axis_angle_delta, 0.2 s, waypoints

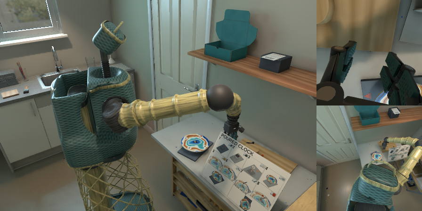R 766 -195 117, 0 1 -100, -98 -21 0, 58. Base. Camera 45 -1224 1060, 21 85 -49, 97 -25 -4

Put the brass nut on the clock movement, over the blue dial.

position: 2.7 -4.6 -0.7; rotation: -0.58 -0.81 -0.03 0.4
base: 0.0 0.0 0.0
